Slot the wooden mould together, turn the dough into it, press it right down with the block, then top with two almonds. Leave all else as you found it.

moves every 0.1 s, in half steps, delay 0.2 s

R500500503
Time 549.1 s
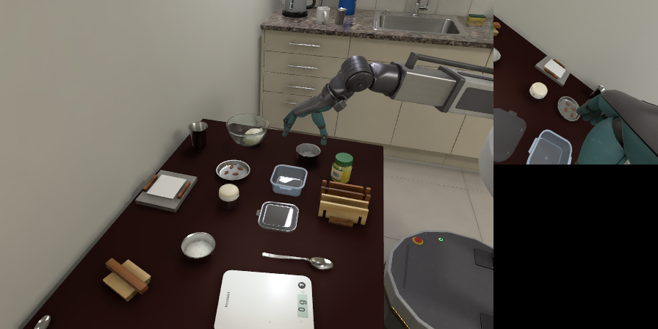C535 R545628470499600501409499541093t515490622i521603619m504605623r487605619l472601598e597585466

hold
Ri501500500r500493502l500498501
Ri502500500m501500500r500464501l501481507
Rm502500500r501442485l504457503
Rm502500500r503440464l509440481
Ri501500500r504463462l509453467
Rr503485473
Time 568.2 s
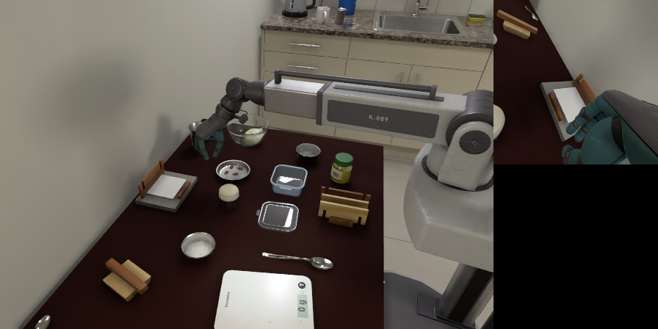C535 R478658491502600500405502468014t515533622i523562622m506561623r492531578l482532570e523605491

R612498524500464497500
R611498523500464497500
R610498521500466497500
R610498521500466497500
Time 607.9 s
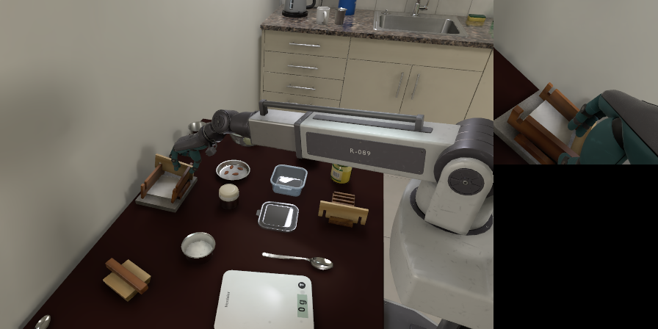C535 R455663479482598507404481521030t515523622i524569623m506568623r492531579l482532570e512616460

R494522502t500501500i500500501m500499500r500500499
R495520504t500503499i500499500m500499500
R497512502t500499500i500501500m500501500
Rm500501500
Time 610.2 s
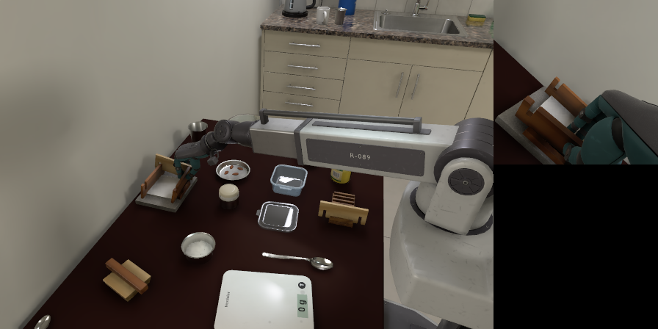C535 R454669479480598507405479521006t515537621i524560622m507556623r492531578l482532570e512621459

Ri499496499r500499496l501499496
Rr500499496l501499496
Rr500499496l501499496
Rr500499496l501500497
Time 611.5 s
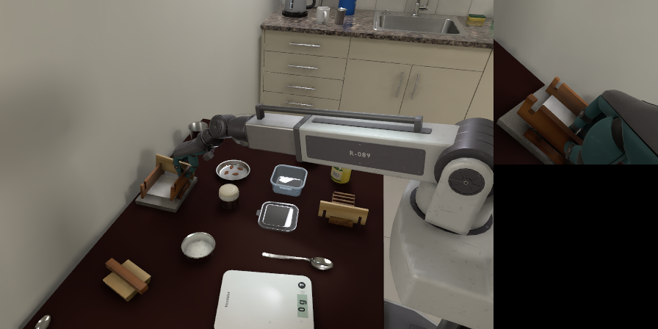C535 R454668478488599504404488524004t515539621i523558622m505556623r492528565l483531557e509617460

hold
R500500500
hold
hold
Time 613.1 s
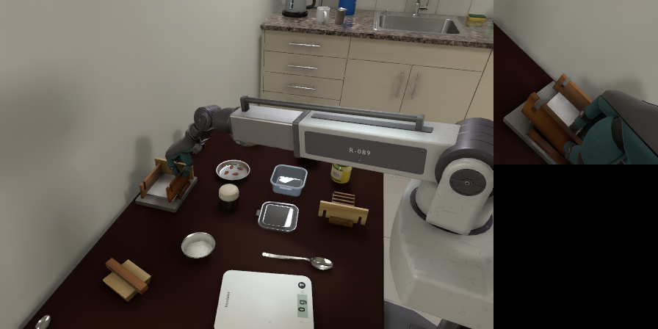C535 R452668478505600499402505519003t515538621i523558622m505555623r492528564l483531556e499613463

R503506500
R503506500
R503508500
R500510500
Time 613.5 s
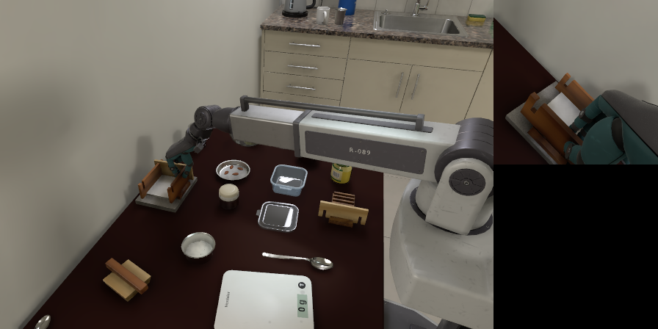C535 R452669478505600499401505516003t515539621i523558622m505555623r492528564l483531556e499614465

R498510501t499514494m500488494
R498510501
R500506500
hold
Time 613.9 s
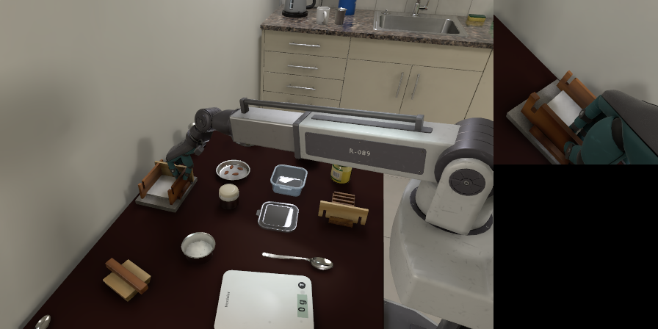C535 R452671478505600499401505516003t515538621i523558622m505555623r492528564l483531556e499616465

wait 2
Rt499507497i500498499m500494497r500500499
Rt501500500i500501500m500501500r500500501
Rt500499500r499500500
Ri500501500r500500499
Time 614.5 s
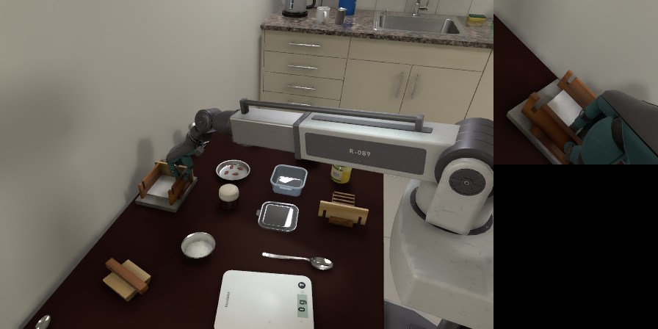C535 R452671478505600499401505516004t515538621i523558622m505555623r492528564l483531556e499616465

R498502501t500499500i500501500m500501500r500500499
Ri500501500
R500490503t500499500i500501500m500501500
R501468502
R506454498500504500500i500499500
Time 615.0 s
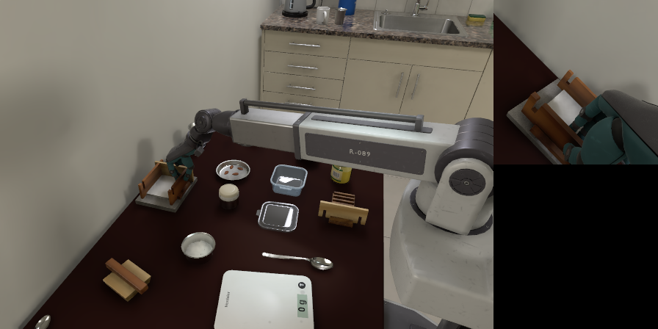C535 R452671478505600499401505516008t515536622i523560622m505558623r492528565l483531556e499616465

R514454492500516500500t500498500i500500501m500504500r499501504l500500502
R521464488500526500500i501501501m501504500r499501506l499500509
R529478485500534500500r500500506l500500506
R532490486500538500500r500502508l500501508
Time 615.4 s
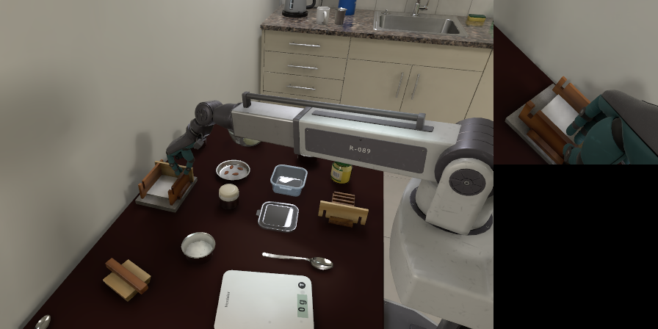C535 R453663477505600498402505521010t515535622i523561622m505559623r492528566l483531557e500610463

R532498483502538499500l500501505
R532500483502538499500r499502505l499502504
R532502483500538500500l500501502
R532502483500538500500l500500504
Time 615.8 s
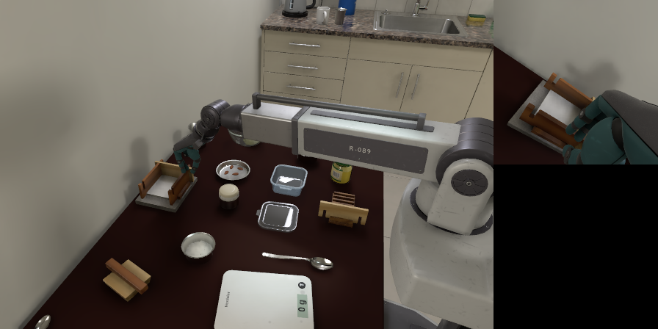C535 R460660474504600498411504545013t515534622i524562623m506562623r492530575l482532566e506607454

R532502483500538497500l500500503
R533504484500538497500
R532504483500540500500
R533502484500538500500
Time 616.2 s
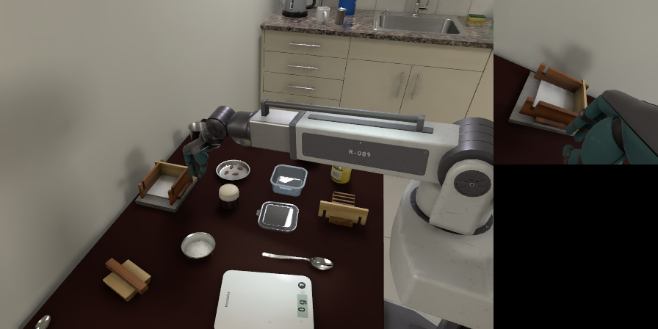C535 R467661470503600497426504568013t515534622i524562623m506562623r491531578l482532570e511607445

R532502483502538499500
R532504483500538497500
R531504484499538498500
R532502486500538500500
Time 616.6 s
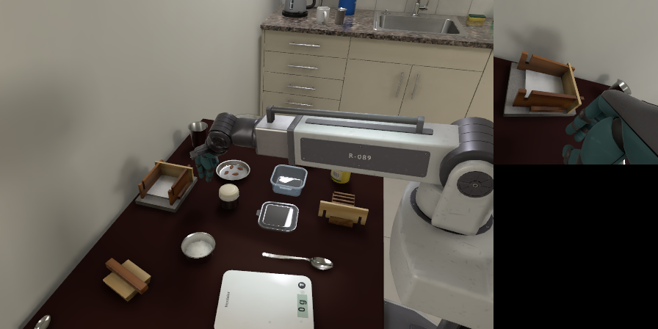C535 R474661466502600497448504586013t515534622i524562623m506562623r491531578l482532570e513607436

R533502484502538499500
R532504483500538497500
R532504483499538498500
R532502483500538500500
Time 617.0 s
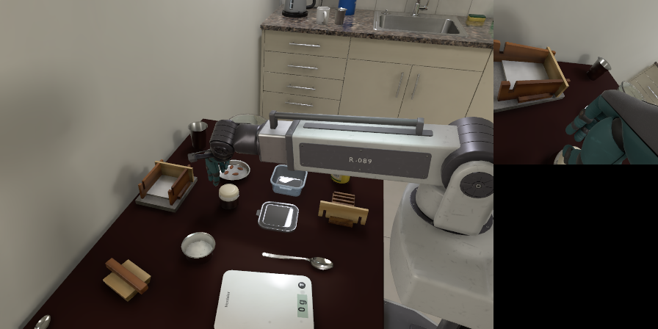C535 R481662463501600497474503596013t515534622i524562623m506562623r491531578l482532570e515608430

R532502483500538500500
R531502484500538497500
R531502484500538497500
R527502486499534498500
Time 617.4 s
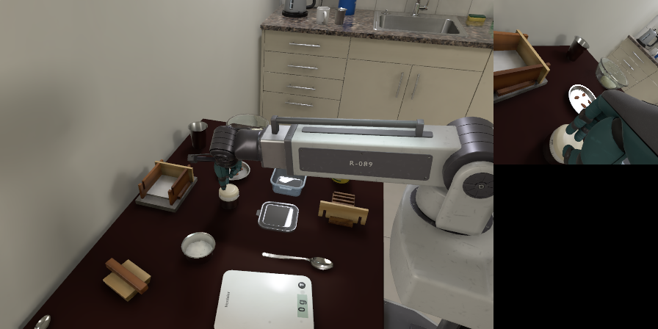C535 R488662459499600497502503600013t515534622i524562623m506562623r491531578l482532570e515608425

R523502490499526498500
R514502495499516498500
hold
hold
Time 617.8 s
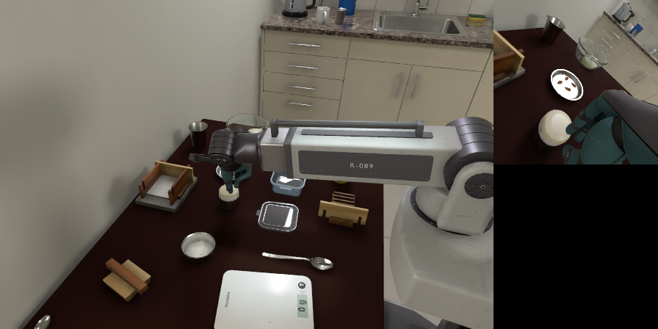C535 R494663455499600497525504597013t515534622i524562623m506562623r491531578l482532570e515609422

R498500501500500500500
hold
R498500501
B498499500
B490497500
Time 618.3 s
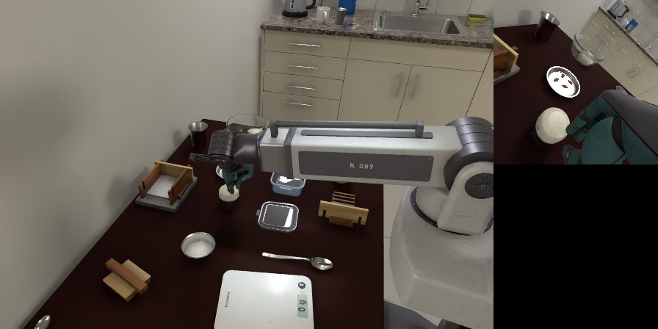C535 R494663455499600497528503596013t515534622i524562623m506562623r491531578l482532570e514609422

B479494500
B468491500
B458488500
B449485500
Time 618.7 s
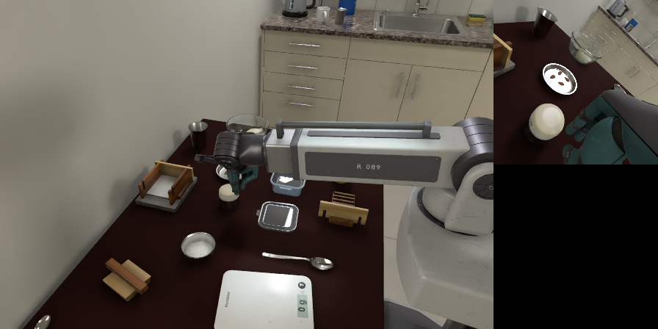C535 R500663454499600497528503596013t515534622i524562623m506562623r491531578l482532570e518609422

B443483500
B438482500
B435481500
B434481500
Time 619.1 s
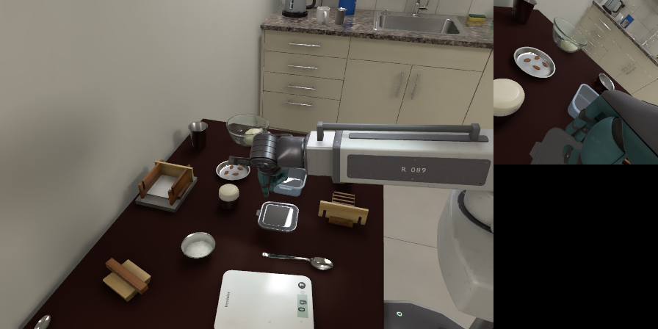C535 R523663451499600497528504596013t515534622i524562623m506562623r491531578l482532570e540609419

B436481500
B439482500
B444484500
B451486500
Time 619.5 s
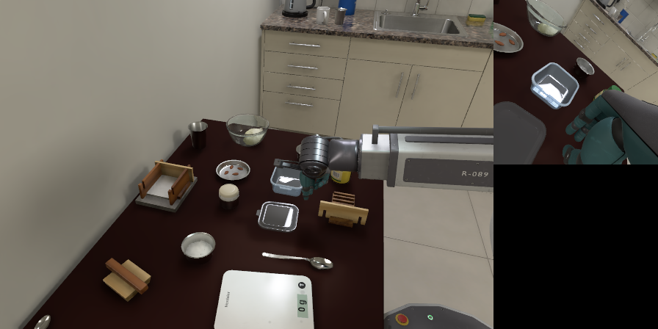C535 R551662448499600497528503596013t515534622i524562623m506562623r491531578l482532570e568609415

B461488500
B471491500
B482495500
hold
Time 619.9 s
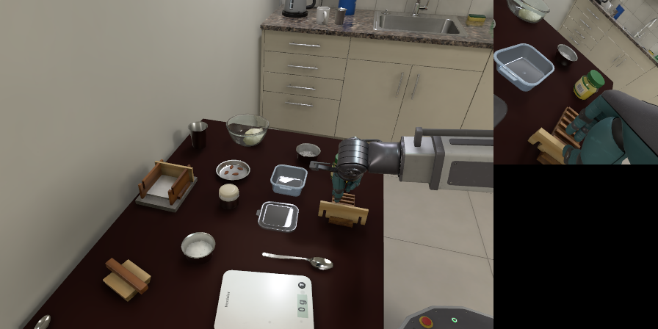C535 R571662446499600497528504596013t515534622i524562623m506562623r491531578l482532570e589609413

hold
hold
hold
R503500500
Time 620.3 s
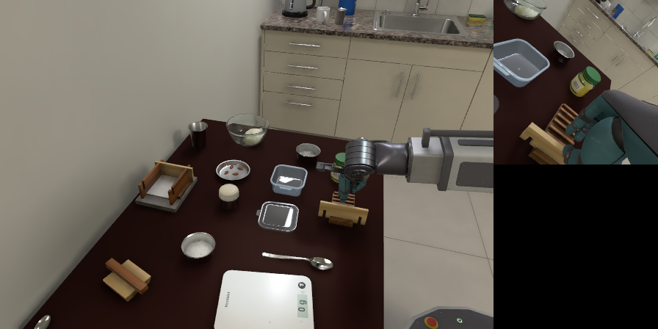C535 R574663445499600497528504596013t515534622i524562623m506562623r491531578l482532570e594609412

R506512498
R509526495
R508532497
R504532499
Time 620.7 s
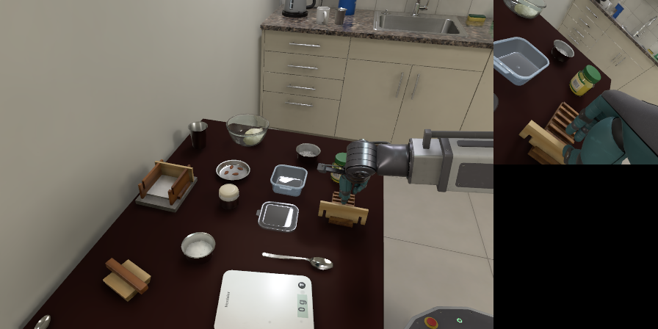C535 R575664445499600497528504596013t515534622i524562623m506562623r491531578l482532570e594609412

R500530500
R498528501
R498516501
hold
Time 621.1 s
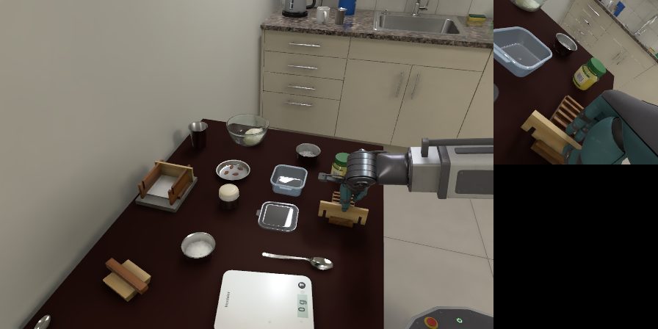C535 R575671444499600497528503596013t515534622i524562623m506562623r491531578l482532570e595615411

hold
Rt500501501i500498500m500497500
Rt500504501i500495499m500494500
Rt500505500i500495499
Rt500506500i500495499m500494500
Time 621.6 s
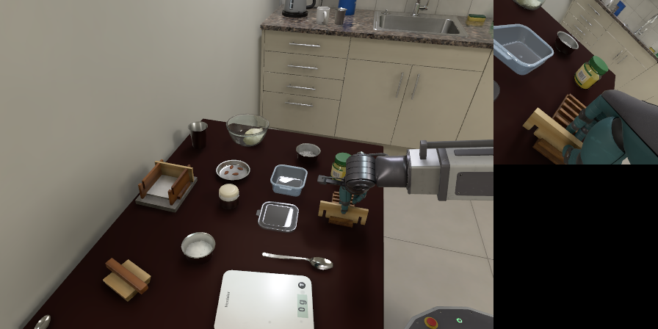C535 R575672444499600497528504596011t515534622i524561623m506560623r491531578l482532570e595616411

Rt500501500i500495499m500499500
Rt501504498i499499499m500497498
Rt501510495i499498499m500496497r500499497l501500498
Rt502514494i499497499m500494497r500499496l502499496
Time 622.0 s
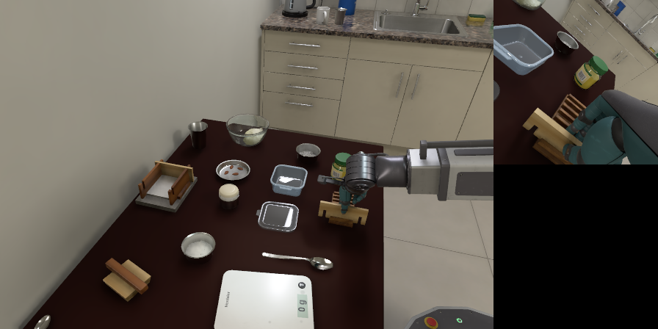C535 R575672444499600497528504596006t515536623i524556621m506556624r491531578l482532570e595616411

R500498503t501512496i499495499r500499496
R500480503t501510496r500499496l502499496
R494462499r500499496l501499496
R474456495r500499496l501499496
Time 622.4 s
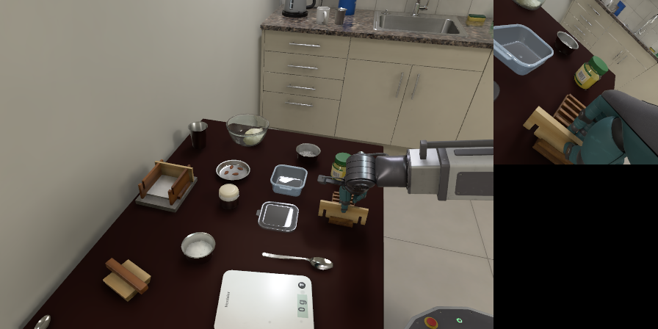C535 R575672444499600497528504596004t515538622i524557622m506556623r491531575l483531566e595616411

R448458492t501511496r500499496l501499496
R429466489r500499496l501500497
R419472487r500499496l500500498
R411476483r500499496l500500498
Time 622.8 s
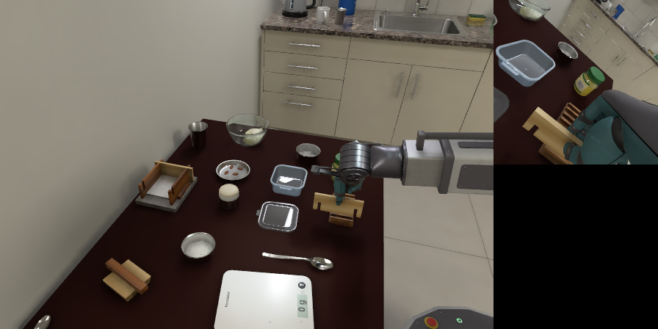C535 R568663443499600497528503596004t515537622i524556621m506556623r491529571l484530561e590610411

R407480484r500500496l500501498
R404482483
R400482481498502501500r500500497
R397482481
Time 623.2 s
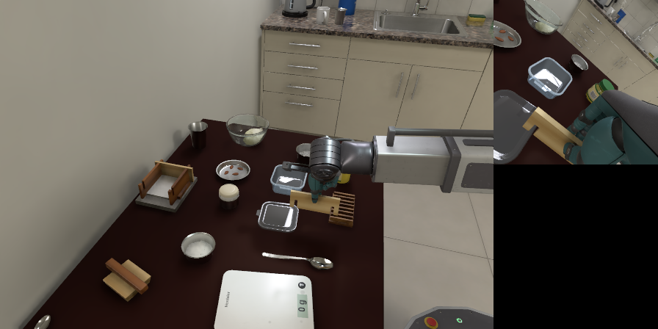C535 R550658439499600497529503596004t515537622i524556621m506556623r492528567l483531557e573605409

R397482481r500500497
R400482481
R404482483
R422486487
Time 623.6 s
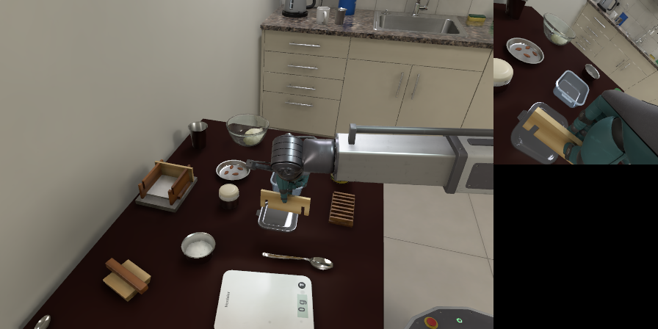C535 R528654435499600496530504595004t515537622i524556621m506556623r492528565l483531557e551602406

R445490492
R472494496
hold
hold
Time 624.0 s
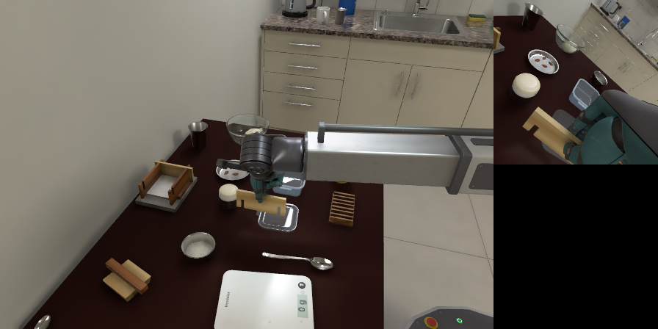C535 R513651432499600496530504595004t515537622i524556621m506556623r492528565l483531556e535600404

hold
hold
B505500500
B514500500
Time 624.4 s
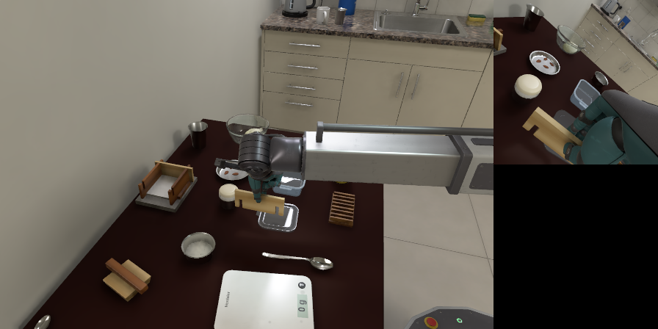C535 R513651432499600496529504595004t515537622i524556621m506556623r492528565l483531556e534600403

B525500500
R495504504499500498500 B535500500
B544500500
B550500500
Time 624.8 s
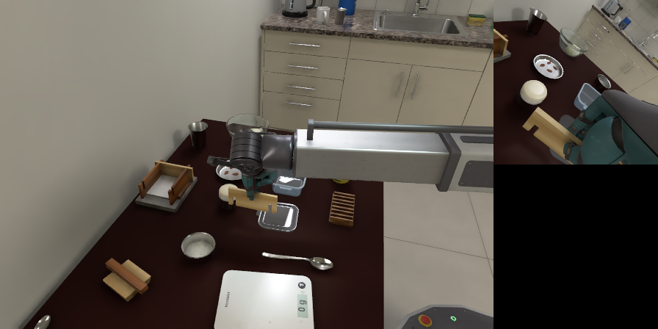C535 R506651435498600496529504596004t515537622i524556621m506556623r492528565l483531556e529600406

B556500500
B562500499
B564500499
B565500500
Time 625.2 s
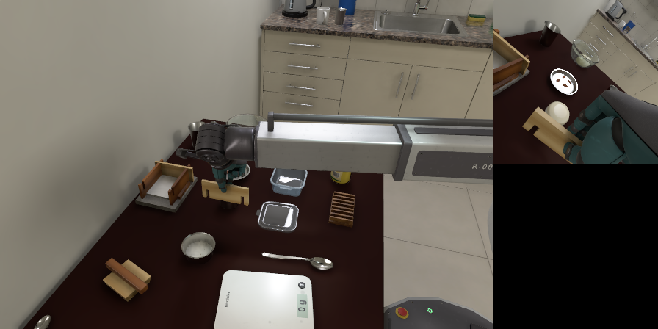C535 R486651443499600496529504595004t515537622i524556621m506556623r492528565l483531556e510600414

B563500500
B561500500
B557501500
B551501500
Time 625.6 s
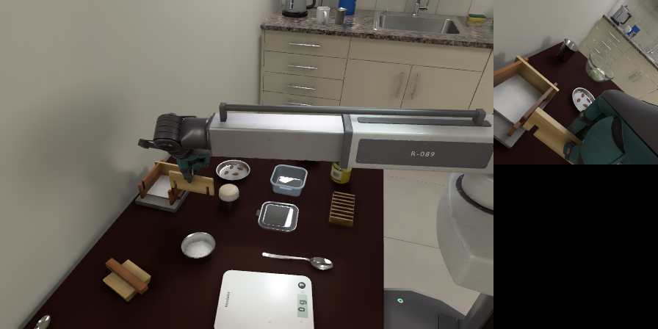C535 R461651455499600496530504595004t515537622i524556621m506556623r492528565l483531556e485600425

B544500499
B534500499
B525500500
B515500500
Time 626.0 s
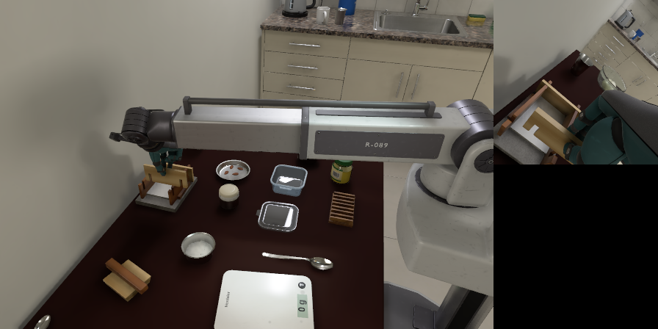C535 R444651462499600496530504595004t515537622i524556621m506556623r492528565l483531556e465600433

hold
hold
hold
hold
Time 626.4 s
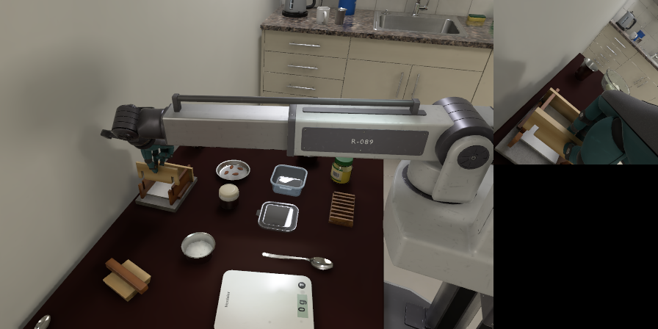C535 R437651465499600496530504595004t515537622i524556621m506556623r492528565l483531556e458600436

hold
R491502505
R485504507
R482506509
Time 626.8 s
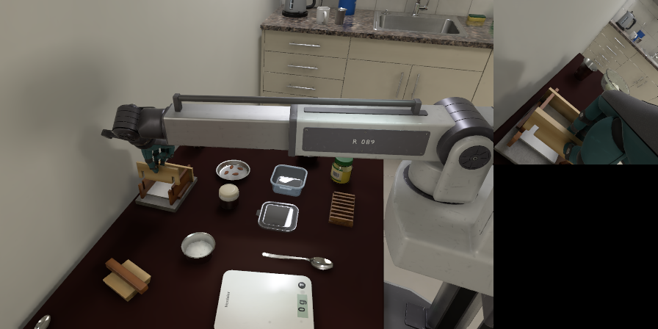C535 R438651465499600496530504595004t515537622i524556621m506556623r492528565l483531556e459600436

R483504508
R491502505
hold
hold
